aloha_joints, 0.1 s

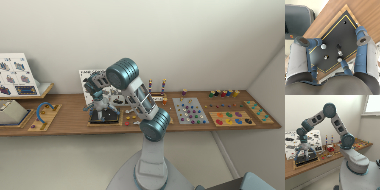R joints 51 -65 29 104 0 48 56, 547 -28 64, 0 0 -100, 76 -65 0, 90, tips 0 -55 157, 98 0 156, 0 54 157, -98 0 156. Torso joints 568. Base. Head -43 45. Camera 0 107 742, 52 -48 -71, -68 -73 0
[0.882, -1.139, 0.502, 1.807, 0.000, 0.831, 0.971, 0.56, 0.000, -0.055, 0.157, 0.098, 0.000, 0.156, 0.000, 0.054, 0.157, -0.098, 0.000, 0.156, 0.568, 0.000, 0.000, 0.000, -0.753, 0.785]

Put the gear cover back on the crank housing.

[0.882, -1.140, 0.510, 1.812, 0.000, 0.818, 0.972, 0.47, 0.000, -0.038, 0.154, 0.097, 0.000, 0.156, 0.000, 0.030, 0.152, -0.097, 0.000, 0.156, 0.568, 0.000, 0.000, 0.000, -0.753, 0.785]
